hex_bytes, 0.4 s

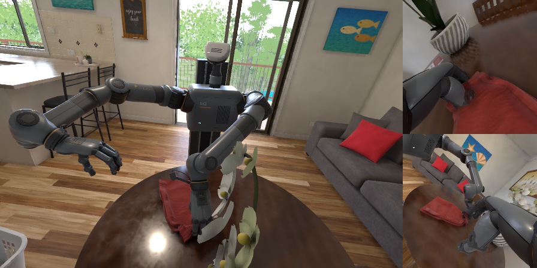R -275 381 462, 35 94 1, 94 -35 4, 72, tips 16 3 123, 28 91 124, 6 91 124, -17 91 121. L 29 570 411, -1 100 1, -24 -1 97, 3, tips 18 -43 120, 25 -63 125, 6 -62 124, -13 -57 121. Camera 1327, 4 45 89, 100 -9 0

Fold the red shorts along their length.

80080080080080080040F8008008008008008008008008008008008007FD8067418417FE7FFFFF80080080080080080080080080080280C7F9
